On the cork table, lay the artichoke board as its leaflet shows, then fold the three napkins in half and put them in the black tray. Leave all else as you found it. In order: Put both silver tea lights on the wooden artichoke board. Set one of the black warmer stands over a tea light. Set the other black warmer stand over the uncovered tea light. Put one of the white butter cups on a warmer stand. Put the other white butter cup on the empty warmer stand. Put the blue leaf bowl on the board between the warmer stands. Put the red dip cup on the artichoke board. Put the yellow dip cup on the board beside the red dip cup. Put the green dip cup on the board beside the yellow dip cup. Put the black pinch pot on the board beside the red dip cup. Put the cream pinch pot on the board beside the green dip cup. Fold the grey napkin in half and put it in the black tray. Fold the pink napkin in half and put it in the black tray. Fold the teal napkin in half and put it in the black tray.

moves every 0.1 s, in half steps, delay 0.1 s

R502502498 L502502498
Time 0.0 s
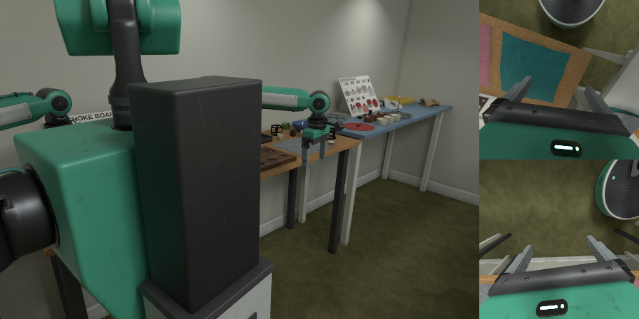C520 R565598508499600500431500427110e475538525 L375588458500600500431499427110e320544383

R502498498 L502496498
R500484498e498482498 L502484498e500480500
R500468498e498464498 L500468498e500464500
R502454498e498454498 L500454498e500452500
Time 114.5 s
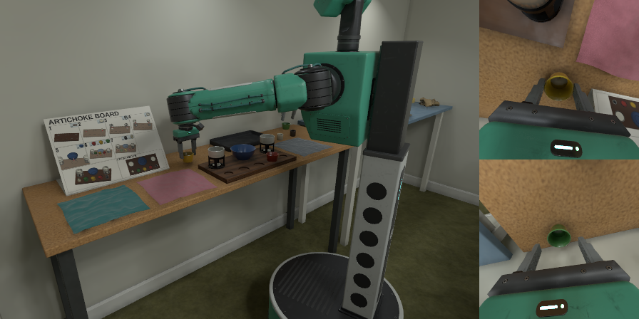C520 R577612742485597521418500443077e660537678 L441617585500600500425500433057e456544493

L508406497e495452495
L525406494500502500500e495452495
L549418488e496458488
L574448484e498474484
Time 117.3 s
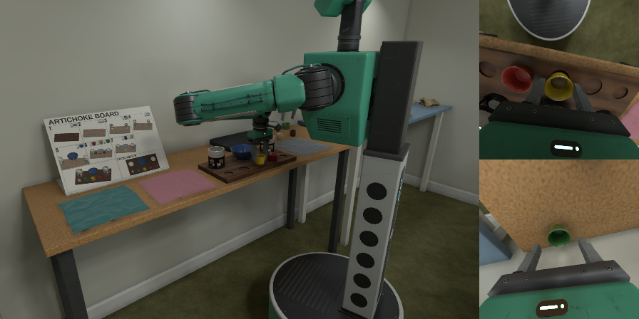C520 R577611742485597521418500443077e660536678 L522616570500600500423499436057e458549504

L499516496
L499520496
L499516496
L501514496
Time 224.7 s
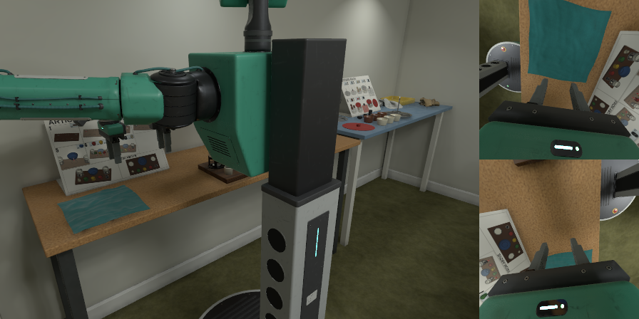C520 R426589523500600501563500422046e494547585 L391590493500600500437500578046e360522406

B500553500
B500548500
B499541500
B499535500
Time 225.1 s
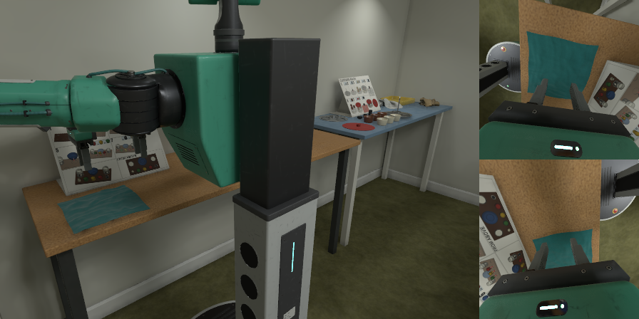C520 R409589509500600501563500422046e477547571 L374590479500600500437500578046e343522392

B500528500
B500521500
B500513500
hold
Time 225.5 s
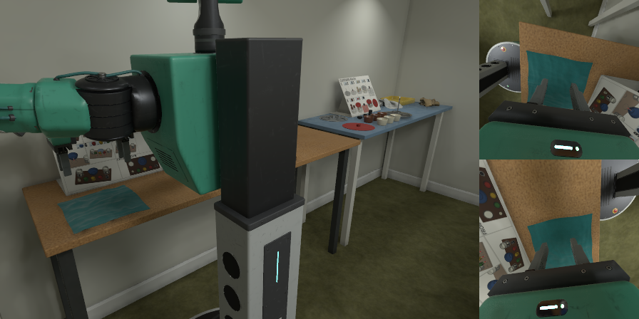C520 R398590500501600501563500422046e467547563 L363591470501600500437500578046e334522384

hold
hold
hold
hold
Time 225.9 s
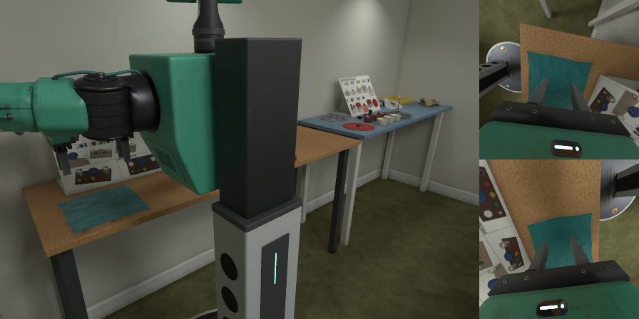C520 R399589501500600500563500422046e467547562 L364590471500600500437500578046e333522384

hold
hold
hold
hold
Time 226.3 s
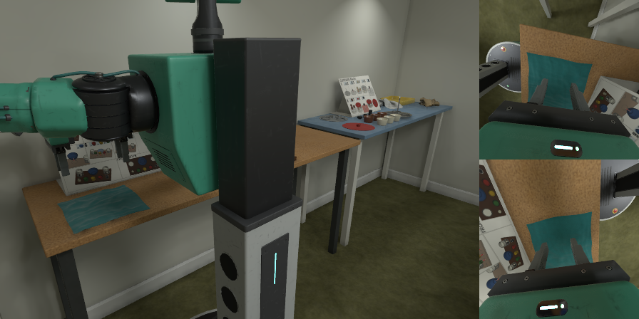C520 R398589500500600501563500422046e467547562 L364590470500600500437500578046e333522383

hold
R502502500 L502502500
R504512499 L502512500
R504526501 L504526501
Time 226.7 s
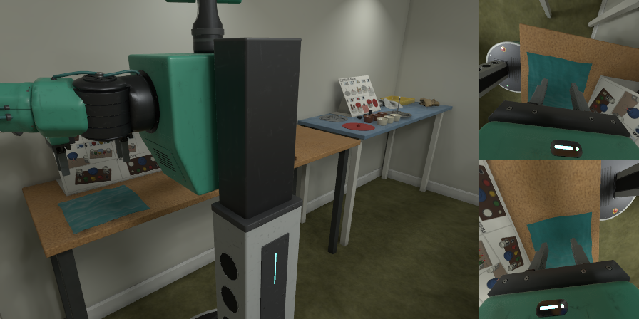C520 R398590500500600501563500422046e467547562 L364590470500600500437500578046e333522383

R504540501 L502542502
R502552502 L502554502
R504566501 L502568502
R504576501 L503578504
